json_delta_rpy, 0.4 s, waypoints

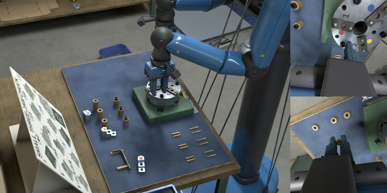R 289 -151 133, 0 0 -100, 18 98 0, 12. L 390 59 130, 0 -1 -100, -100 -5 0, 30. Base. Camera 933 1249 1250, -29 -69 -66, -93 35 4

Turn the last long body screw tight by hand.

{"right": {"position": {"x": 17.0, "y": 101.6, "z": 2.5}, "rotation": {"roll": 0.6, "pitch": 0.1, "yaw": 6.3}, "grip": 0.00}, "left": {"position": {"x": 111.8, "y": 46.2, "z": -15.7}, "rotation": {"roll": 0.4, "pitch": -0.4, "yaw": 40.5}}, "base": {"forward": 0.0, "left": -0.2, "turn_left": 0.0}}
